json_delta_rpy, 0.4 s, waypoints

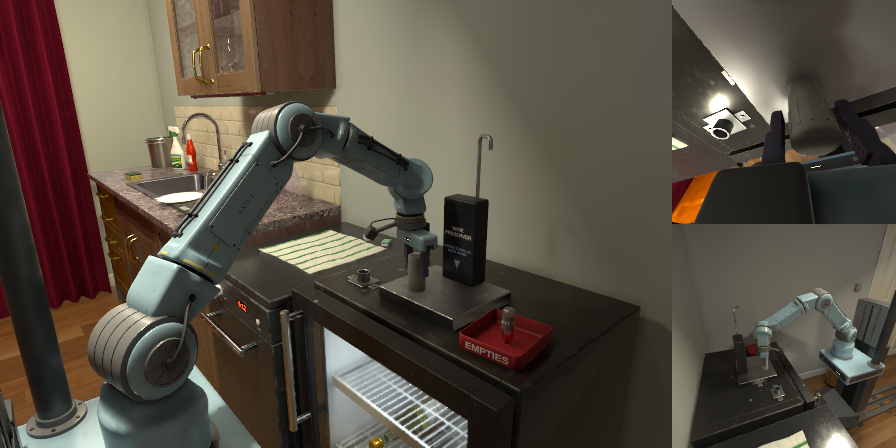R 659 74 85, 1 -1 -100, -22 -98 1, 51. Base. Camera -49 -628 474, 56 78 -28, 80 -59 -4

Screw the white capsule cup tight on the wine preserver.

{"arm": {"position": {"x": -20.8, "y": -5.4, "z": -0.2}, "rotation": {"roll": 0.0, "pitch": 0.6, "yaw": 52.7}}, "base": {"forward": 0.1, "left": 0.0, "turn_left": 0.0}}
